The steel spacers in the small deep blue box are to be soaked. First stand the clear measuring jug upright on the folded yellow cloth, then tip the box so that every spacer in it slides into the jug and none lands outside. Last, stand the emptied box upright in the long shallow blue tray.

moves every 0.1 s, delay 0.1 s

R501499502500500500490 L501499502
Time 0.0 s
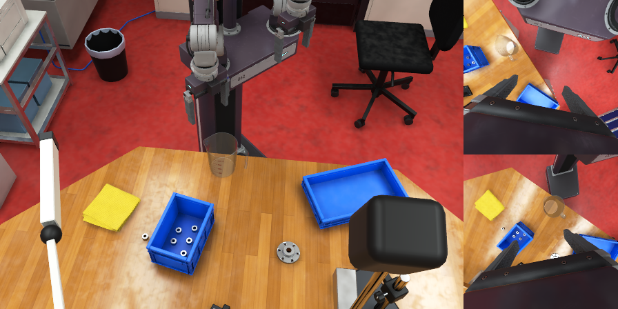C553 R484738470500600500577500564110e482671534 L549725524500600500577500564110e551675585

R502505505 L504499503
R505513510500499501480 L510500506
R510524518501497503500 L518500510
R514533525503494505490 L524499513
R516539529504492506500 L530499516
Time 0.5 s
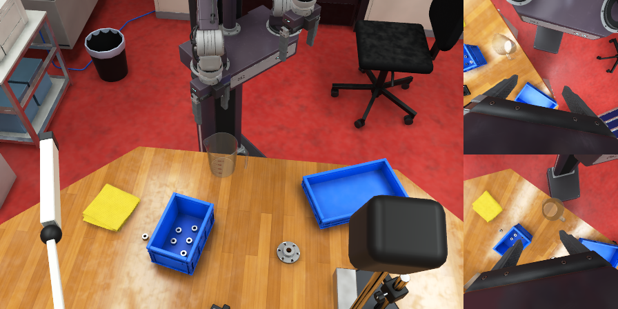C553 R487746475497600501575501566081e482670537 L554725526500600500577500564110e553674587

R516542530504491507490 L534499517
R516543530503491507500 L536499518
R516543530504491507490 L537500518
R515543530504491507500 L537500518
R515544530504491507490 L536499518
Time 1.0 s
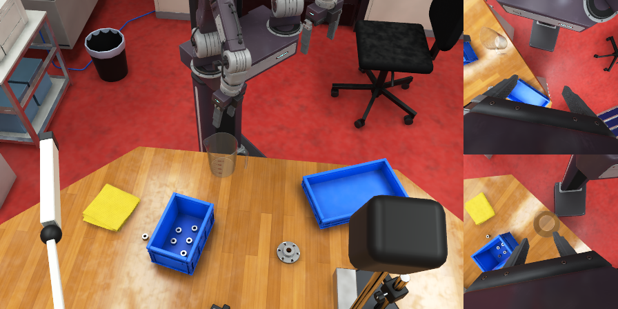C553 R495770491482598507562506578060e487670539 L572725536499600500577501564110e557671595

R515544529504491506500 L534499517
R514544527504491506500 L531500516
R512541524504492505500 L527500514
R510536519503494504500 L522499511
R506529512502496503500 L517499509
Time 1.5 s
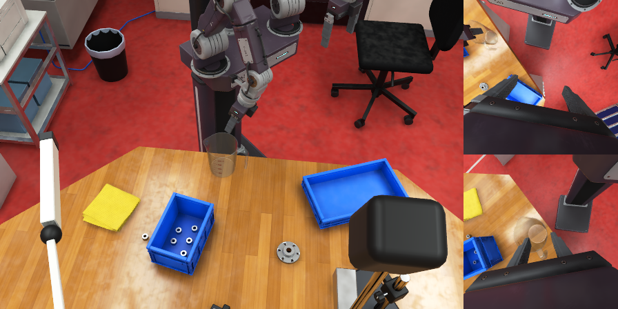C553 R502793505469594510548507587050e500676530 L589725544499600500577501564110e561670599

R503522506501498501500 L512499507
R501513503 L506499505
hold
hold
L499500501
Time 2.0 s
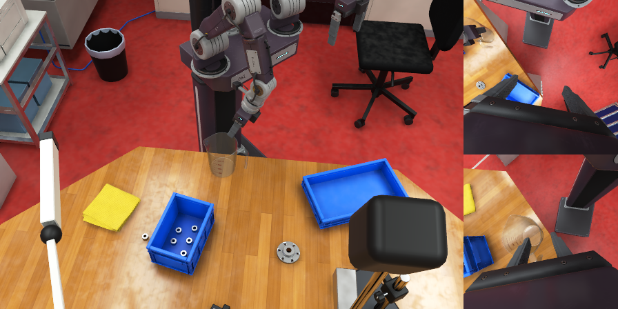C553 R503802508466594510546507589050e507682524 L593725546500600500577500564110e563670600

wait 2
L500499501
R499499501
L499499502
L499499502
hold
